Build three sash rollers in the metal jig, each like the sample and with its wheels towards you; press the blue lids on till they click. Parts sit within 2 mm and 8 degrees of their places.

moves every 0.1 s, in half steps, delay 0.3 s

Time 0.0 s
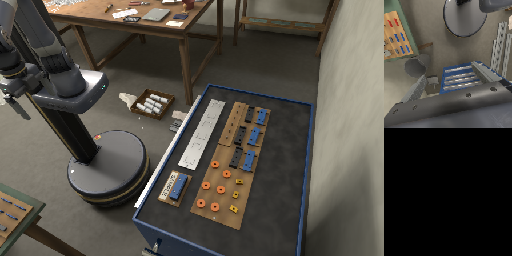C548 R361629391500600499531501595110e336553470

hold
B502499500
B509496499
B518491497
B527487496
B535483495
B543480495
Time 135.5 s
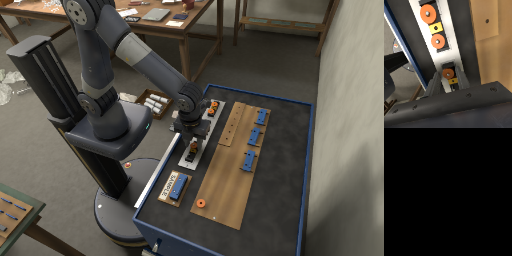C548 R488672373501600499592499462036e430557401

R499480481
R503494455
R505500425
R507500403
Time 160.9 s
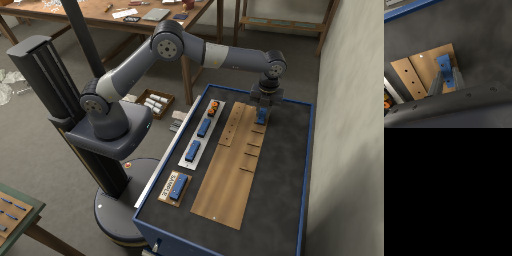C548 R556669406501600499592499461025e473588412

R396490529
R378490534
R376496535
R380500533501498502500
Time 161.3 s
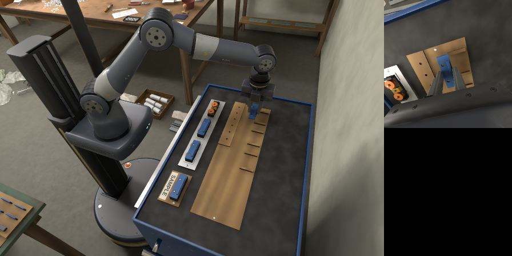C548 R542667411502600499592498461025e462576414

R389500532
R416500523
R447500514
R477500506
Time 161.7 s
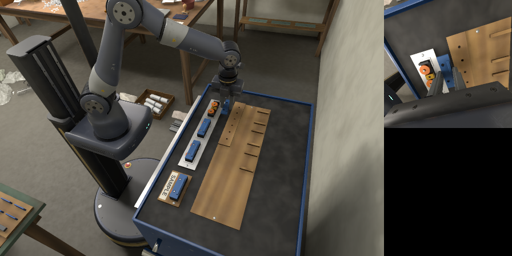C548 R516667418502600500593498462025e444562417

hold
R499498498
hold
hold
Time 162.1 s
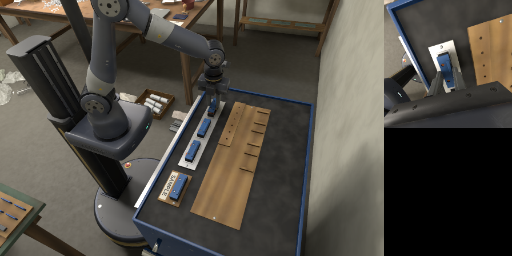C548 R510667421501600500593499462025e439560417

hold
R497504499
R497508499
R499510498
R499508498
R499506498
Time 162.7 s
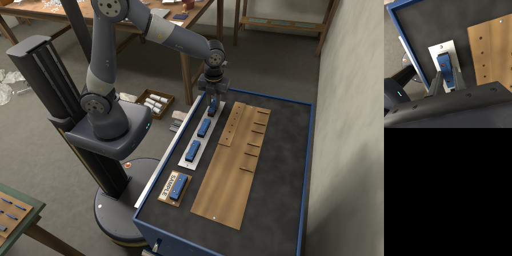C548 R509667421501600500593499462025e440560417

hold
hold
R497500499
R497502499
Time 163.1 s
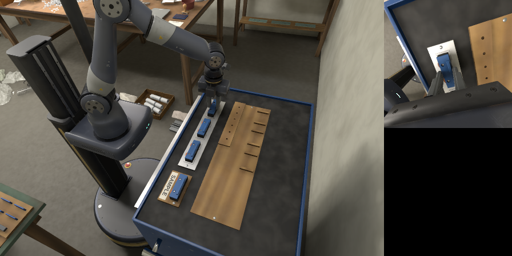C548 R510669421501600500593499462025e441560417

R497508499
R497512499
R497516499
R497520499
R499522498
R497524499
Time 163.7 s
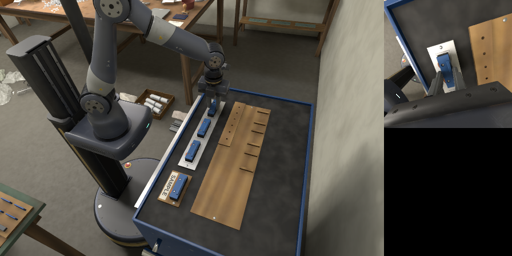C548 R510669421502600500593498462025e441560417

R497522499
hold
hold
R497512499
R497504499501500502510
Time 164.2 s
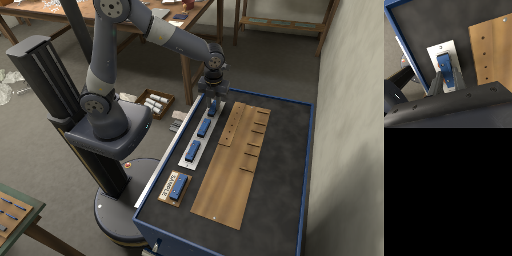C548 R510669420502600500593498462025e441561417

R497502499
hold
hold
R499496498
R499480498
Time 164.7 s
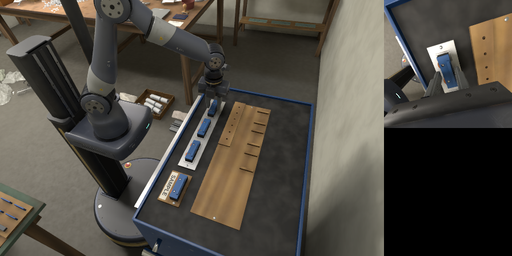C548 R509670421501600500593499462035e441561417

R496460501500500500525
R482440505
R467428512
R458420516
R456418517
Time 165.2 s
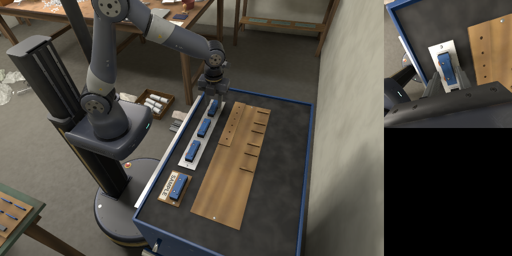C548 R509664421501600500593499462048e436558417

R460424515
R466436511
R476454507
R483470504
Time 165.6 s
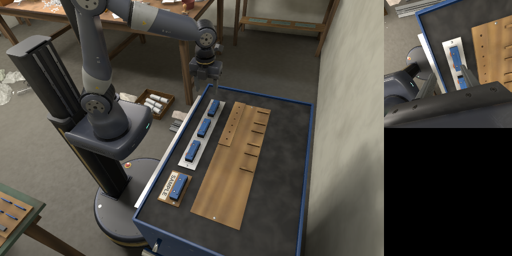C548 R500647425501600500593499462060e421553417

R492486503
hold
R499500498
hold
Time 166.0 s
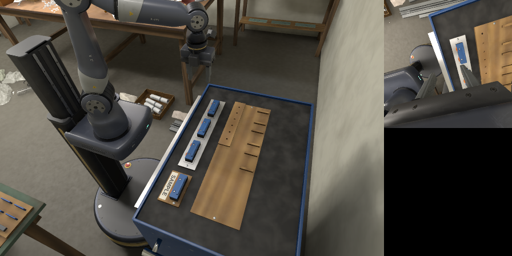C548 R496637426501600500593499462060e415552417

hold
hold
hold
hold
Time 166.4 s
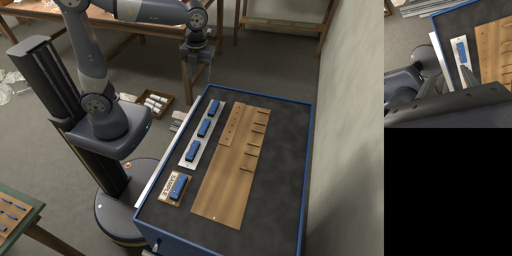C548 R496637426501600500593499462060e415552417

hold
hold
hold
hold
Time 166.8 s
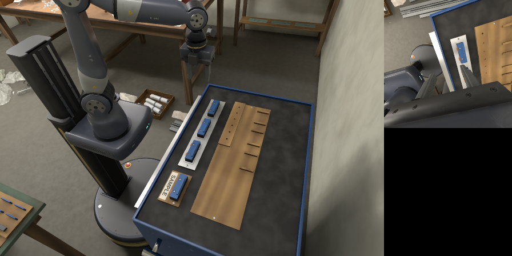C548 R496637426501600500593499462060e415552417

done
